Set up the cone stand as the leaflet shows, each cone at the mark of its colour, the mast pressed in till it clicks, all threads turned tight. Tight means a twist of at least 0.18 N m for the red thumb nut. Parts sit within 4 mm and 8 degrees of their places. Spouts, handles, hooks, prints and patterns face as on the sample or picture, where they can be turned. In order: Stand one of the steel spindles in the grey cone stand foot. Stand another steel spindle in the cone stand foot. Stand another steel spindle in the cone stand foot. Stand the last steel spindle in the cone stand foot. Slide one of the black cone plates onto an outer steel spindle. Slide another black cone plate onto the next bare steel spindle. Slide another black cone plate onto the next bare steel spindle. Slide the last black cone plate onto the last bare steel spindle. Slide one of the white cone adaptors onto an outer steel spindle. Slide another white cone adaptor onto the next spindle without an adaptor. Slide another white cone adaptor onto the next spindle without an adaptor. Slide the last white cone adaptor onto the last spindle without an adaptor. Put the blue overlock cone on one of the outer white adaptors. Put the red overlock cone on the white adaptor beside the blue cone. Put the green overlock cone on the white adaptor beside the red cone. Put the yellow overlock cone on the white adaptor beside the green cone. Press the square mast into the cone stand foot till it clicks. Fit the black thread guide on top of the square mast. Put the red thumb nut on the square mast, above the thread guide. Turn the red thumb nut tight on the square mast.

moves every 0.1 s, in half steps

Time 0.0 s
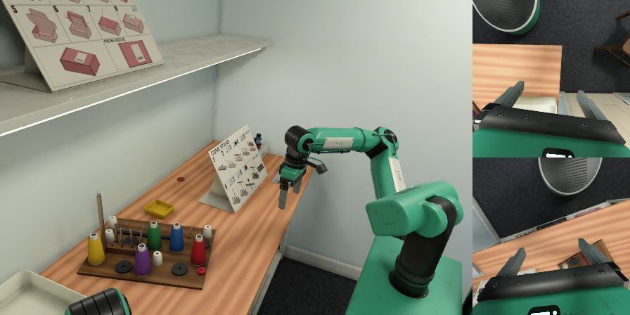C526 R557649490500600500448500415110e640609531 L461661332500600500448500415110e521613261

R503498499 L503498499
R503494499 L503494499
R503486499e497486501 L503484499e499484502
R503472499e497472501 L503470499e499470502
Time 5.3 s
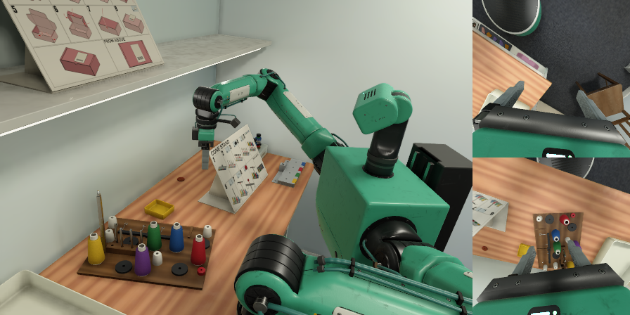C526 R483628502501600500506500400067e537576580 L517626324500600500507500400110e607578300

R406560476499500503487e437518450
R406560476e437522446
R408560475501500502486e439524445
R409562477e440530442
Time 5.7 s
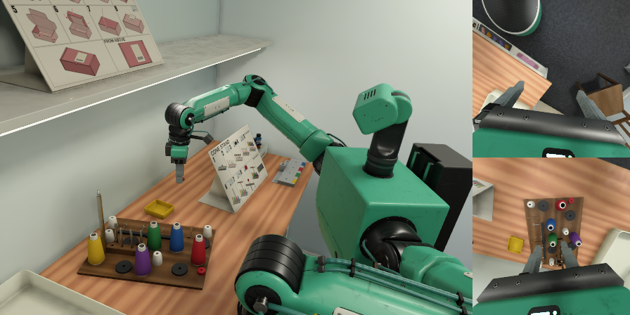C526 R463641497501600500506500400040e524580569 L517626324500600500507500400110e607578300

R410564476499500503487e442534442
R416572478e444540443
R423576480499500503495e448546446
R438576484e454546450
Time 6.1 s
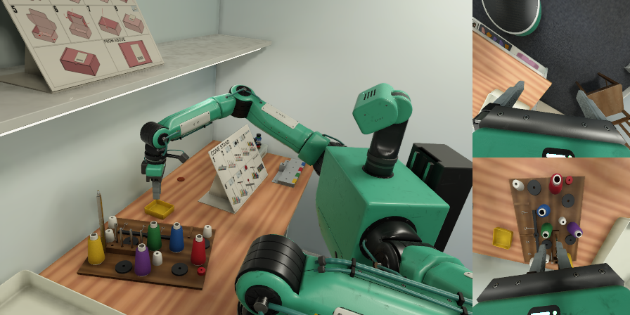C526 R445657492501600500506500400022e513588558 L517626324500600500507500400110e607578300

R450572488e464544459
R462570492e471540466
R472570494
R481572495
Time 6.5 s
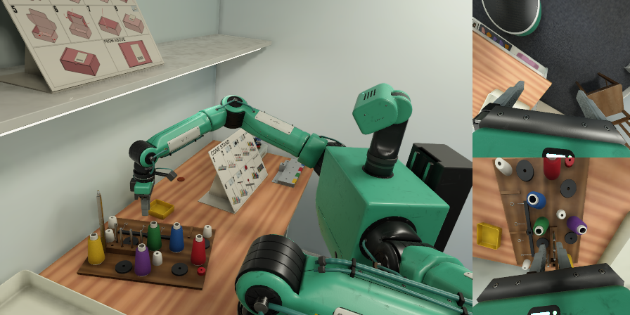C526 R437673489500600500506500400022e506596551 L518626324500600500507500400110e608578300

R488574498
R496558500
R501540502
R501520502
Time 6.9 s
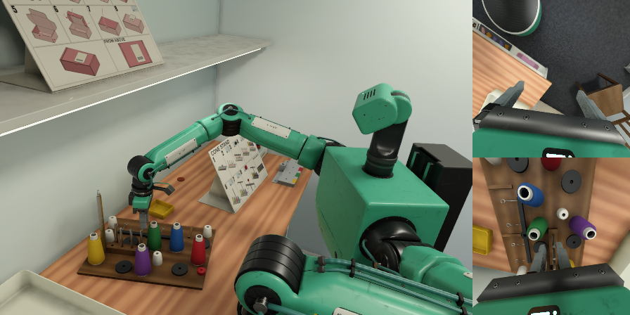C526 R436684489500600500506500400022e504603549 L517626324500600500507500400110e608578300

hold
hold
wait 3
R503498503
R503496503
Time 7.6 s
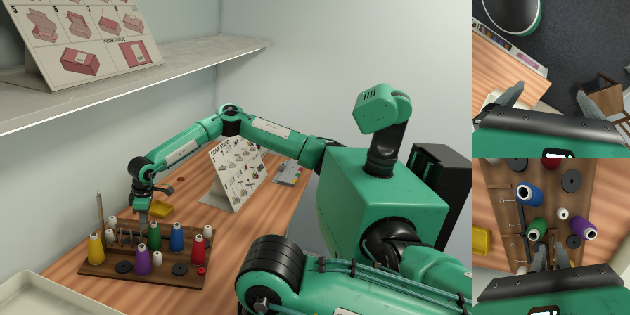C526 R436684489500600500506500400022e504604549 L517626324500600500507500400110e608578300

R503496503
hold
hold
R495510498500498500500
R487524494
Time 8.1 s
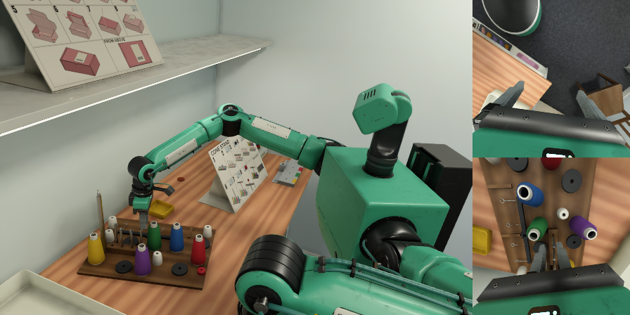C526 R436684489500600500506500400022e504604548 L517626324500600500507500400110e607578300

R489540494
R495550498502500499500
R500544500
R501528502
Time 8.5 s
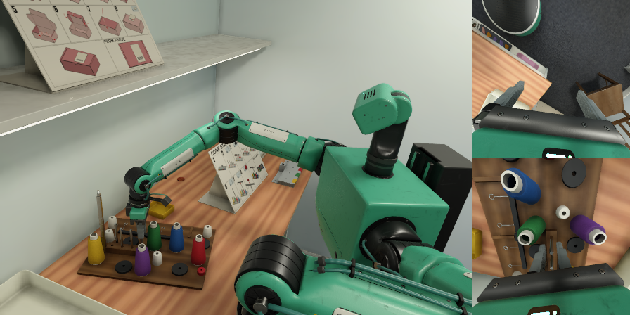C526 R434694488501600501506501400022e501610545 L517626324500600500507500400110e607578300

R501512502498500501500
R503504501
Re500494494
R503498503500500500478
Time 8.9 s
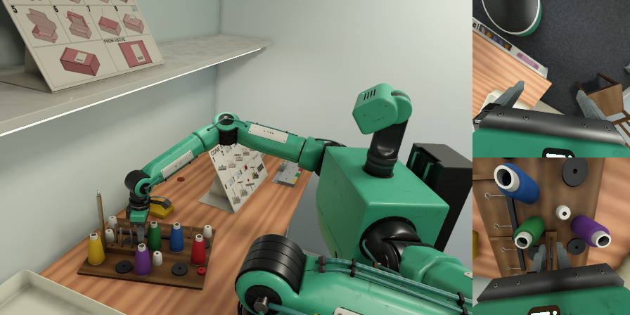C526 R434696488500600500506500400022e501611545 L517626324500600500507500400110e608578300

hold
hold
hold
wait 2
R501482502
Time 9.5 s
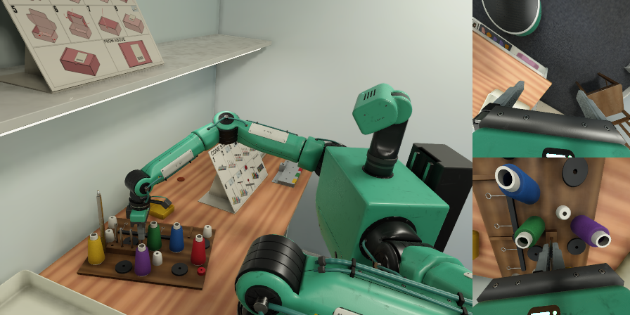C526 R434696488500600500506500400007e501610544 L517626324500600500507500400110e607578300

R503462501
R507434497
R518420491500502500500
R547434468500508500500
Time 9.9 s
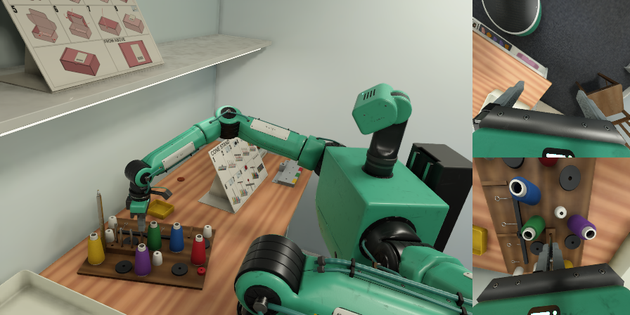C526 R434687487500600500506500400007e503604546 L517626324500600500507500400110e608578300

R579462449500514500500
R599484456500520500500
R606492479499522498500e520466529
R606496517497522499500e531466550
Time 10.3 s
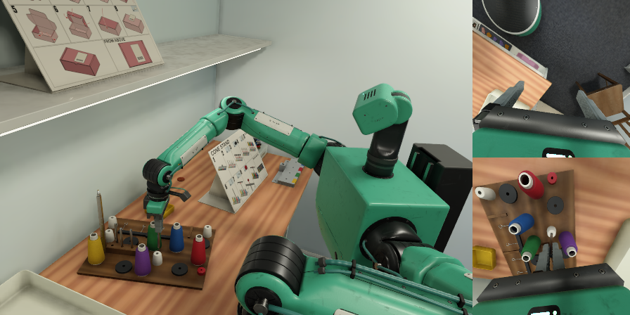C526 R454679478500600501493501400007e506596550 L517626323500600500507500400110e607578300

R602496549499522498500
R592496573499524498500
R586496584499524498500
R578496591499524498500
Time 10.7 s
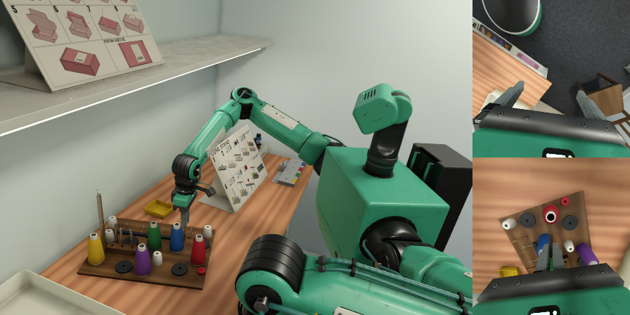C526 R473679491500600500477500403007e517591567 L517626324500600500507500400110e607578300

R575498595499524498500
R571496594500522500500e576528597
R568496598500522500500
R567496600502524499500e591546592
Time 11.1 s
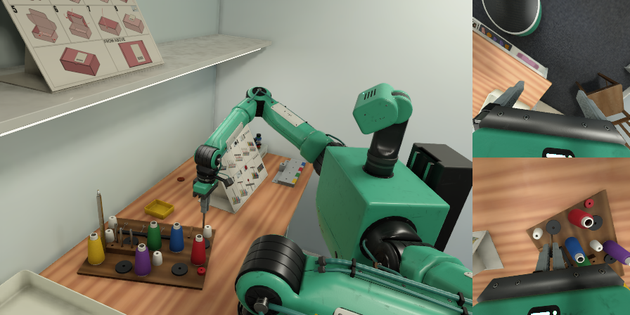C526 R488678511500600500461499408007e533596588 L517626324500600500507500400110e607578299

R566496599502524499500e601554589
R566498599502524499500e608554579
R564496599499522498500
R563496597499522498500
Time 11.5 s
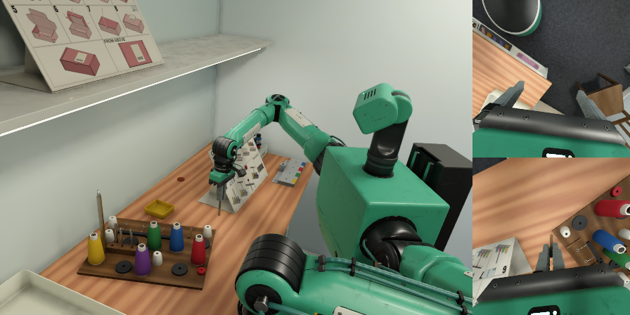C526 R501678531500600499446500416007e557607605 L517626324500600500507500400110e607578300

R566496599502524499500
R564496599502524499500
R564496599502524499500
R564496599502522499500
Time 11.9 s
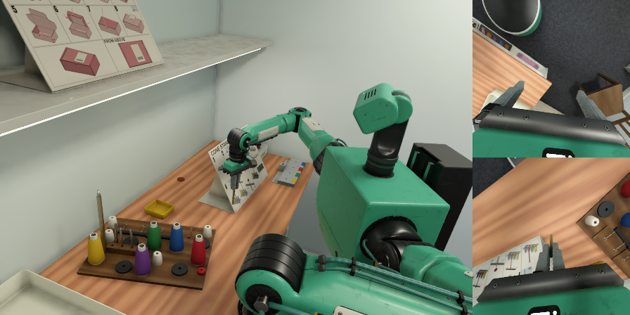C526 R515677552500600499432500427007e585623613 L518626324500600500507500400110e607578300

R566496599502522499500
R566496599502524499500
R566496599502524499500
R564496599502522499500e609536477
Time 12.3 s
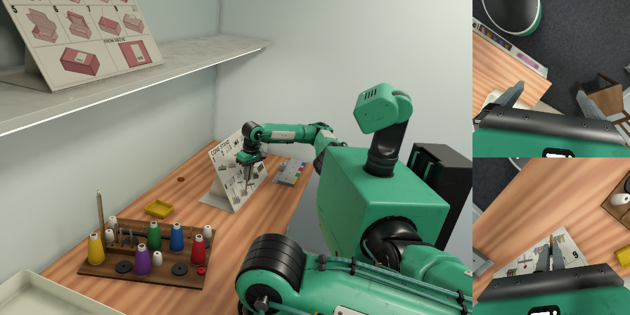C526 R529677572500600499421500439007e611638612 L518626324500600500507500400110e607578300

R564496599500522500500e604504475
R564496599502522499500e598476475
R567494600502524499500e595464473
R566494599502524499500e583472471
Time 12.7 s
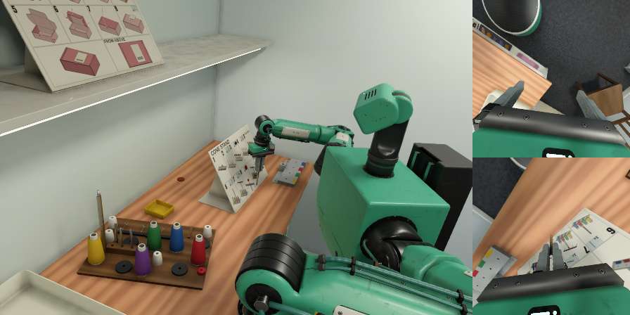C526 R540676590500600499413500451007e633636606 L518626324500600500507500400110e607578300

R566496599500522500500e570478470
R566496599502522499500e562478471
R563494597502522499500
R566496599502524499500
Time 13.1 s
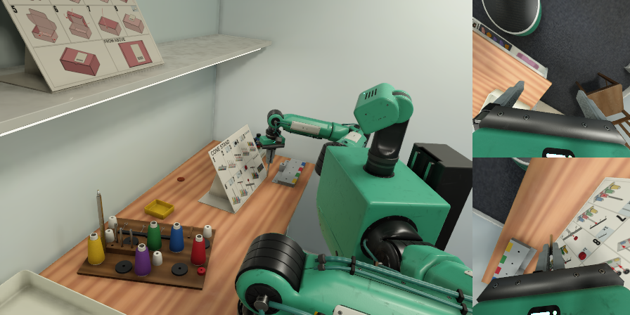C526 R555675613500600499405500468007e647632600 L517626324500600500507500400110e607577300

R565496597500524500500e534502478
R565496597502522499500e526502483
R565496597502522499500e519498488
R564496595502522499500e517500489
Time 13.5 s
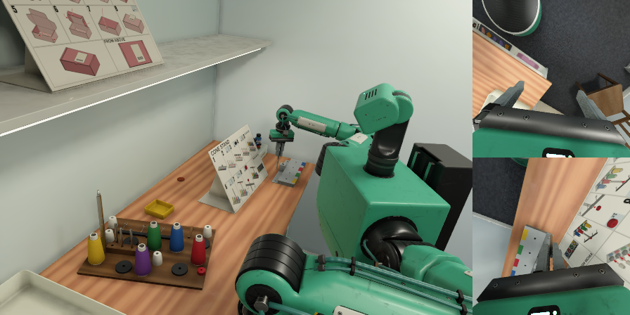C526 R569675634500600499401500485007e653632596 L518626324500600500507500400110e607578300

R564494595500524500500e507498495
R565496597500524500500e502494499
R565496597502522499500e495496504
R562494596502522499500
